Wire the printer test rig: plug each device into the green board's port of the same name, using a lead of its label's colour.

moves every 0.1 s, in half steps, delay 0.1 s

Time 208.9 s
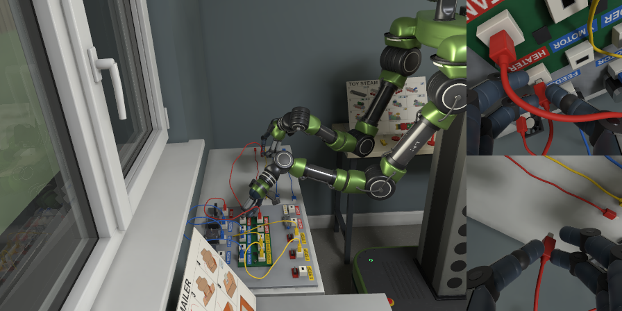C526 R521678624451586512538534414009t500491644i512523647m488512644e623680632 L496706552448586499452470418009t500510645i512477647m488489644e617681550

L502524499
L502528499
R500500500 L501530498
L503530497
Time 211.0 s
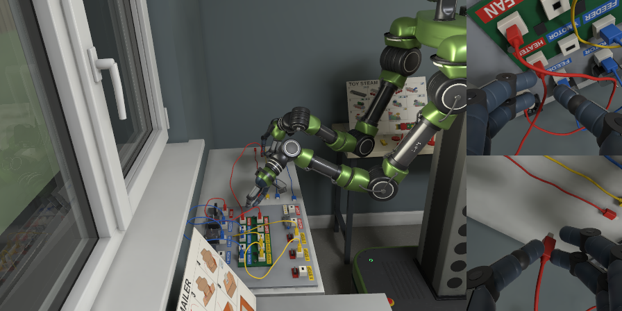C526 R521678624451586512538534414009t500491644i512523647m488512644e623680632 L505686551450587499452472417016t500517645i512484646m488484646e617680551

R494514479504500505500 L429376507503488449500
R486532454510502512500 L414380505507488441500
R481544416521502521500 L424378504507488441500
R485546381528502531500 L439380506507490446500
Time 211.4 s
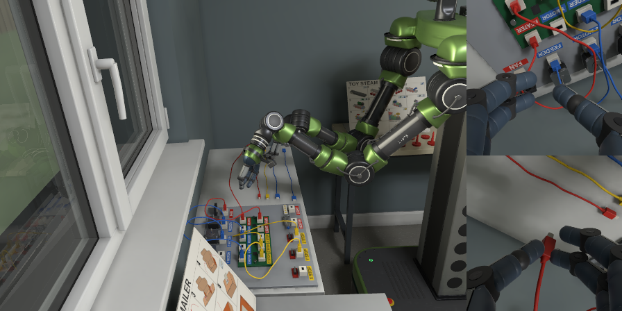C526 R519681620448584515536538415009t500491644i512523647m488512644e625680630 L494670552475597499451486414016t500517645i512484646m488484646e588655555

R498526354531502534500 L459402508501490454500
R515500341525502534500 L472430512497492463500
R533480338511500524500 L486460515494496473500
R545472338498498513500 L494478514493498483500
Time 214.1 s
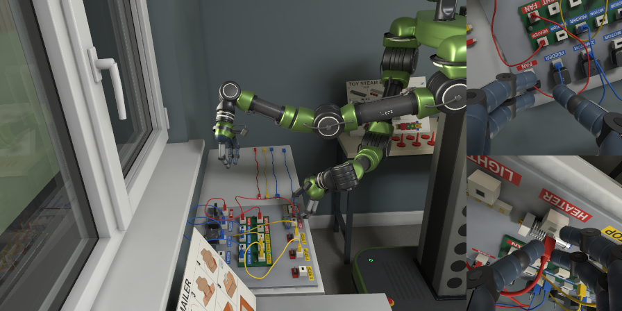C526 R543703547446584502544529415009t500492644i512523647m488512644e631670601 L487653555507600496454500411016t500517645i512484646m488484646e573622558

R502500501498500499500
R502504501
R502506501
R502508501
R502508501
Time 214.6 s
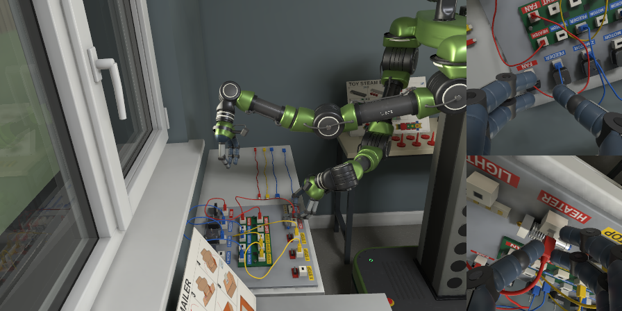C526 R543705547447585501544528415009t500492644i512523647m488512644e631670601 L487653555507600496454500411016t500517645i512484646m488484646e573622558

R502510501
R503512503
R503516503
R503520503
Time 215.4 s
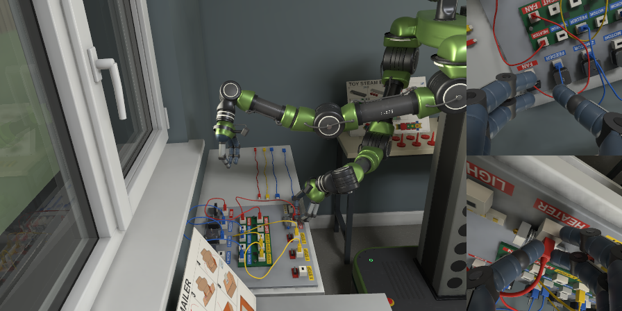C526 R544708547446584500543528414008t500491644i512523647m488511644e631670602 L487653555507600496454500411016t500517645i512484646m488484646e573622558

R501520504
R501512504
R501506504
R501504504
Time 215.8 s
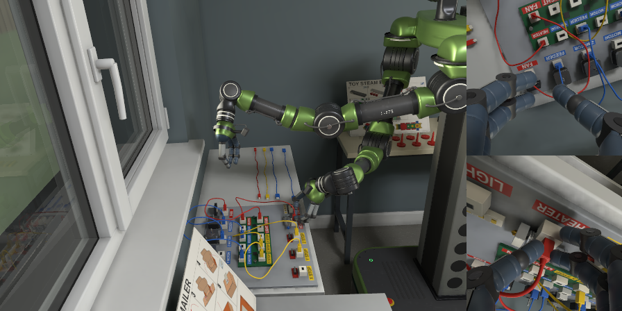C526 R544708547446584500543528414009t500491644i512523647m488511643e631670602 L487653555507600496454500411016t500517645i512484646m488484646e573622558

hold
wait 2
R503502503t500509496m500488495 Lt500504500i500496500m500496500
R502496501t500499500m500499500 L503500503499502498500
R508484500t500498500i500502500m500501500 L507506508496512495500
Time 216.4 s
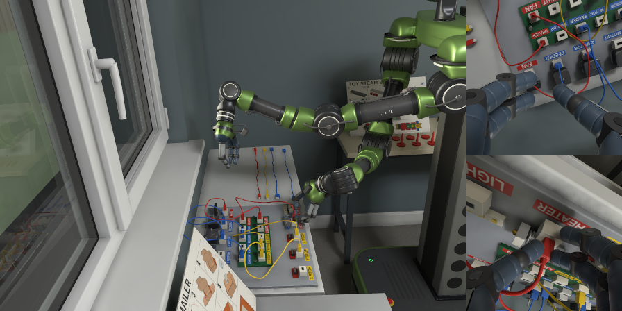C526 R544707547447585501544528415009t500491644i512523647m488512644e631670602 L487653555507600496454500411019t500518645i512483646m488483646e573622558

R515470500t500497500i500503500m500502500 L513514517493524490500
R527446498t500498500i500503500m500503500 L520522525489538483500
R537424499501498502500i500501500m500502500 L524526532484548475500
R551396503t500493500i500497500m500502501 L527530534483554472500
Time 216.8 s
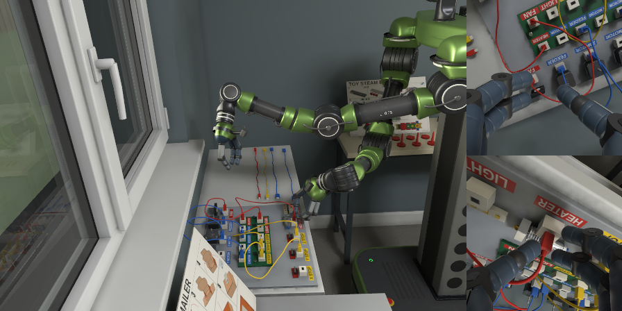C526 R546702547447585501544528415015t500488644i512526647m488514644e633671602 L488655558513599491442500418023t500521645i512480646m488480646e574624561

R560380518505496503500t500493501i500494500m500503502 L529532535480556468500
R551394558513490509500t500493501m500503502 L530532537480556466500
R535426604525482513500m500503502 L530530537480556466500
R516462645534476517500m500502501 L530530539480556466500
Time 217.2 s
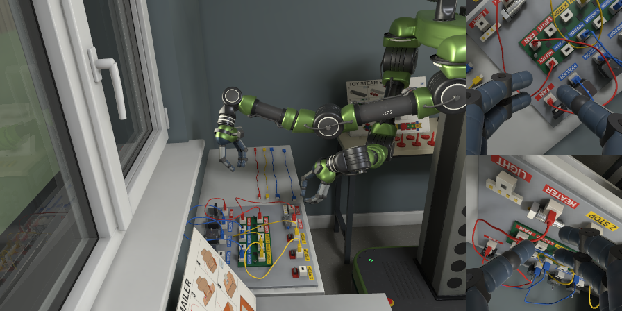C526 R554685551445583502546533418021t500481645i512521647m488517646e638675606 L493661563525593474420505440024t500521645i512480646m488480646e575625566

R508482665539474518500 L529530539480556466500
R506492672543472516500m500501500 L529532541479556465500
R508496673543472512500 L529532541477554465500
R512498674542468508500 L530534543478554467500
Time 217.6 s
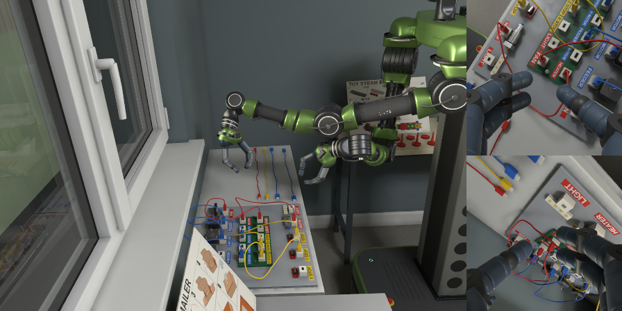C526 R555681580436576510555555437023t500480646i512520647m488519647e647687625 L498666569532582452406518470024t500521645i512480646m488480646e578627572

R516498673539466503500 L531536547476556470500
R521500673534464496500 L530542552475556472500
R526500670530464489500 L531546555474558475500
R528496665528468481500 L534550559473556479500
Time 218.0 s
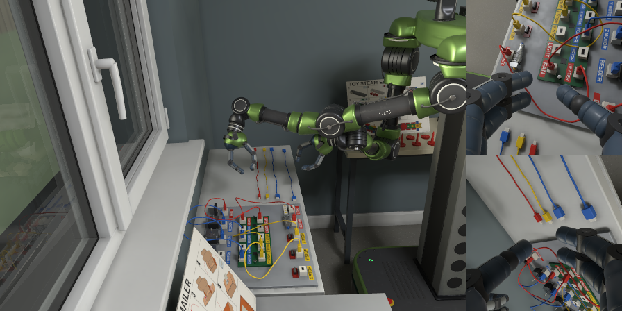C526 R558681609435575512567564461023t500480646i512520647m488519647e661692647 L502673577526569432405532497024t500521645i512480646m488480646e583633579

R533492657527476477500 L536552558475556485500
R531488637524486476500 L536550552477548492500
R527488611523494479500 L535544542480540498500
R519492570516498485500 L526528525487526500500
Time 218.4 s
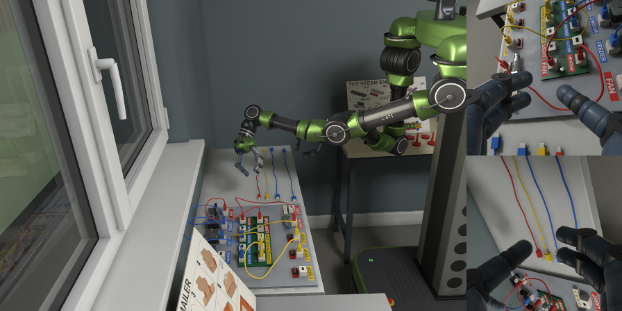C526 R563680632444581516578558478023t500480646i512520647m488519647e671693654 L507681586508557418410539518024t500521645i512480646m488480646e593646583

R510496534
hold
hold
hold
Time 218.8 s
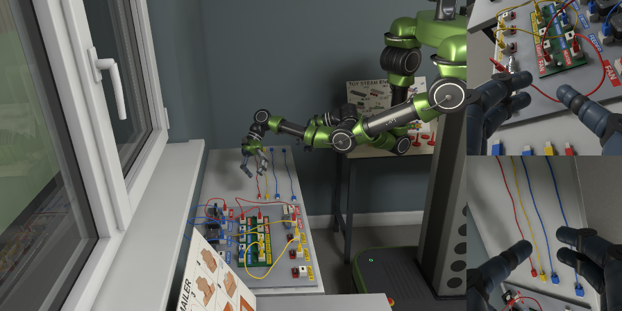C526 R564680637447583519580556480023t500480646i512520647m488519647e672692654 L509683587503555416411540523024t500521645i512480646m488480646e596650584

hold
hold
R501500496 L501498498
L501500496
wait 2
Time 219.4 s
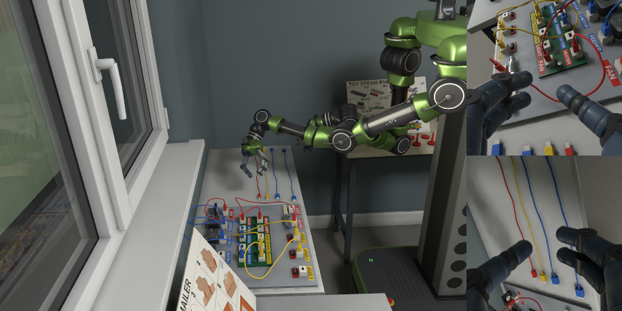C526 R564680637447582519580556480023t500480646i512520647m488519647e672692654 L509683587503555416411540523024t500521645i512480646m488480646e596650584

hold
L502498499
hold
B500499500
B503491500
B509477500
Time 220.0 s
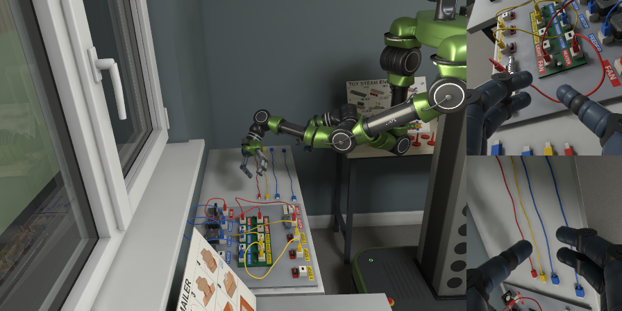C526 R564680637447582519580556480023t500480646i512520647m488519647e671692655 L509683587503555416411540523024t500521645i512480646m488480646e595650585

B514463500
B517456500
R500502508 B516458499
B513468499
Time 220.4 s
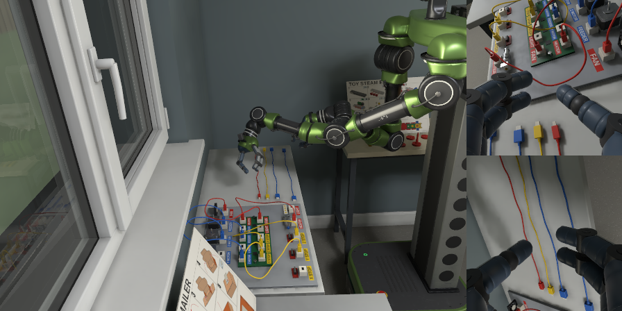C526 R558680653447583519580556480023t500480646i512520647m488519647e666692672 L503683603503554416411540523024t500521645i512480646m488480646e589649602

B506483500
hold
hold
hold
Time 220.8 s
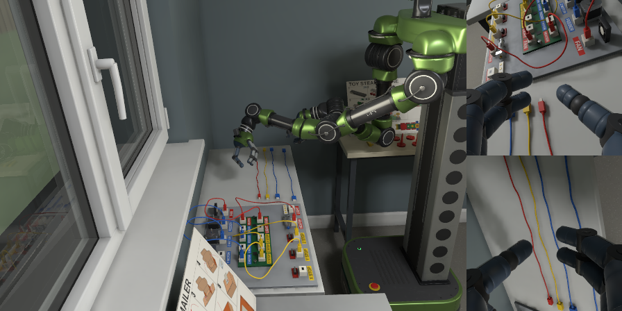C526 R557680659447582519580556480023t500480646i512520647m488519647e664692676 L501683609503555416411540523024t500521645i512480646m488480646e588650605

hold
hold
hold
hold
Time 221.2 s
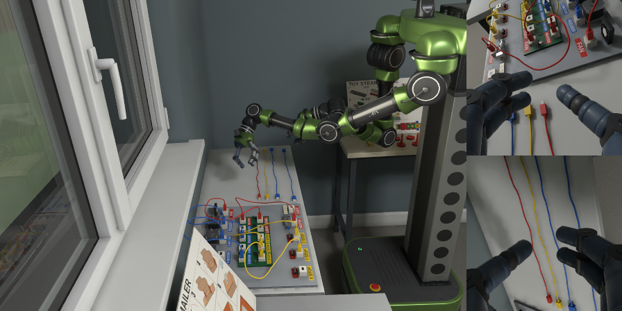C526 R556680659447583519580556480023t500480646i512520647m488519647e664692676 L501683610503554416411540523024t500521645i512480646m488480646e588649606

hold
hold
hold
hold
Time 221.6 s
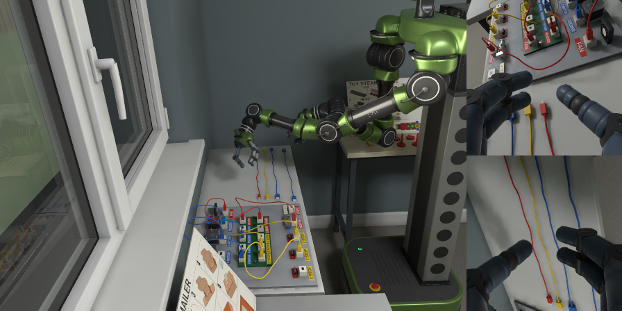C526 R557680659447582519580556480023t500480646i512520647m488519647e664692676 L501683609503555416411540523024t500521645i512480646m488480646e588650606

R497496511508498493500 L512514498498506501500
R490494524516494485500 L522532498498512501500
R481488541527490473500 L537554499494520502500
R474484554535486464500 L546568501494524502500
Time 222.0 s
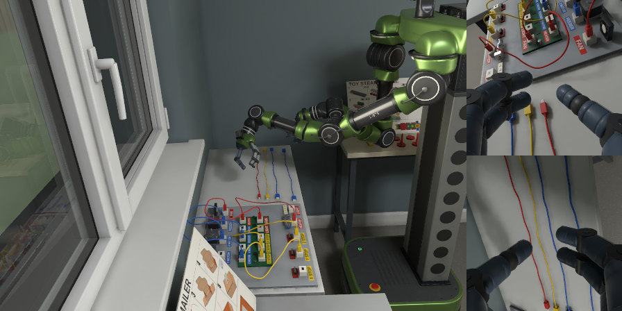C526 R555680662452584524584552486023t500480646i512520647m488519647e661693674 L504687610499554416412540527024t500521645i512480646m488480646e592655604

R467484564540482459500 L547580503492522500500
R462484568542478458500 L537584504492518500500
R452490564540476461500 L524578503
R446496558539476463500 L513570500
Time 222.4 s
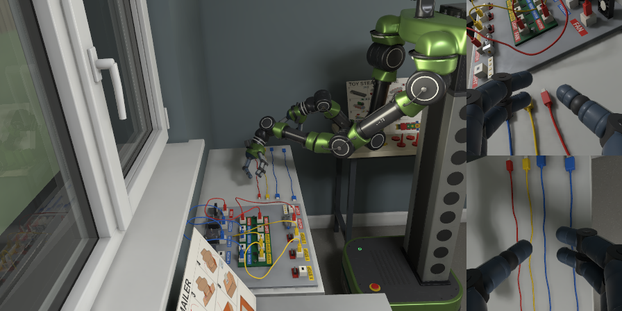C526 R548677674470586541595529508023t500480646i512520647m488519647e646692670 L510702610489550414416541535024t500521645i512480646m488480646e601665602

R447502547533478469500 L508558500500502500500
R455506537526482475500 L506546498
R471504521516488485500 L504528499
hold
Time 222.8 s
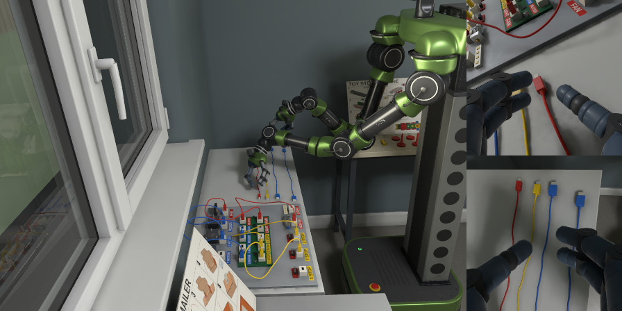C526 R541678680477584550597515520023t500480646i512520647m488519647e636690669 L510709610489550414416541535024t500521645i512480646m488480646e602666602

L502504499
hold
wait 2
L504502484t500495500i500504500m500505500
L504506472
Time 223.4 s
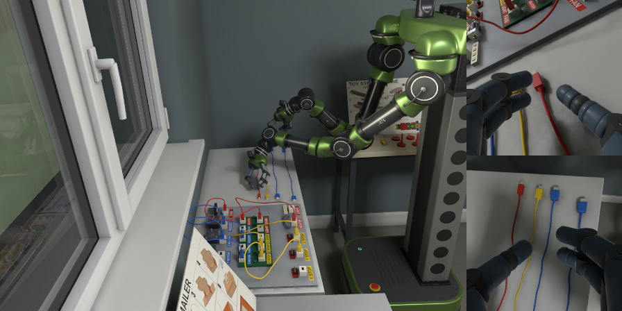C526 R541678681477583551597513521023t500480646i512520647m488519647e636690669 L510709610488550414416541535023t500521645i512480646m488480646e602666602

L506512457i500504500
L507516452t500496499i500503499m500503499
L506520458t500489495i500509497m500508497
L504522472t500497499i500502499m500502499
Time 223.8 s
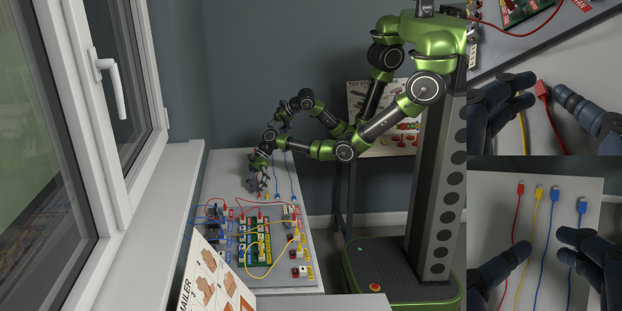C526 R541678681477583551597513521023t500480646i512520647m488519647e636690669 L511712604488550414416541535013t500515645i512485646m488485646e604670597

L504520484t500493497i500505498m500506498
L502516491t500506503i500497502m500497502
Lt500507503i500497502m500497502
Lt500508504m500497502
